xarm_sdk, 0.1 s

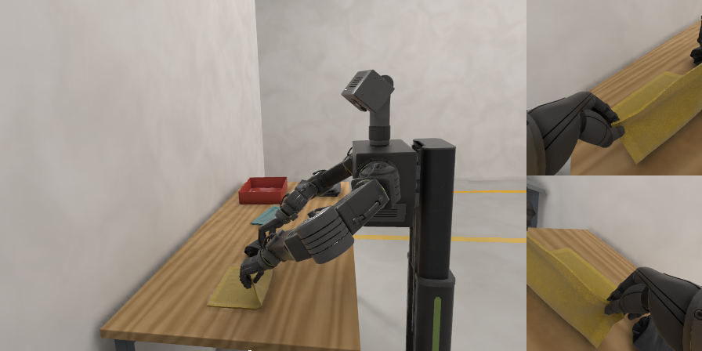R 444 -61 102, 9 22 -97, 98 15 13, 0, tips 11 33 106, 16 45 106, 3 43 108, -11 39 102, -23 40 92. L 443 178 96, 8 -29 -95, -98 13 -13, 0, tips 16 -35 103, 17 -50 106, 3 -46 104, -10 -43 102, -23 -44 92. Base. Camera 182 1235 676, 19 -96 -22, -98 -18 -6
right.set_servo_cartesian([444.2, -61.3, 101.9, 172.6, -11.6, 100.1])
right.set_gripper_position(0)
right.move_thumb(11.1, 32.8, 106.0)
right.move_index(15.7, 44.6, 106.1)
right.move_middle(3.0, 42.9, 107.7)
right.move_ring(-10.6, 38.6, 102.4)
right.move_little(-22.8, 39.6, 92.1)
left.set_servo_cartesian([442.9, 178.0, 96.2, -172.5, -15.7, -99.5])
left.set_gripper_position(2)
left.move_thumb(16.4, -35.3, 102.8)
left.move_index(17.0, -49.9, 105.6)
left.move_middle(3.1, -46.4, 103.9)
left.move_ring(-10.1, -43.2, 102.1)
left.move_little(-23.2, -44.4, 92.0)
base.move(0.0, 0.0, 0.0)

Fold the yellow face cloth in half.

right.set_servo_cartesian([471.7, -60.8, 107.1, 180.6, -11.8, 100.0])
right.move_thumb(14.5, 56.3, 98.0)
right.move_index(16.4, 32.2, 101.5)
right.move_middle(4.0, 33.5, 102.8)
right.move_ring(-10.6, 38.5, 102.4)
right.move_little(-22.7, 40.4, 92.1)
left.set_servo_cartesian([468.6, 177.9, 102.4, -180.5, -16.0, -99.3])
left.set_gripper_position(0)
left.move_thumb(14.2, -45.0, 98.7)
left.move_index(16.8, -41.5, 102.2)
left.move_middle(3.2, -44.9, 103.2)
left.move_little(-23.3, -44.3, 92.0)
base.move(-0.1, -0.2, 0.0)
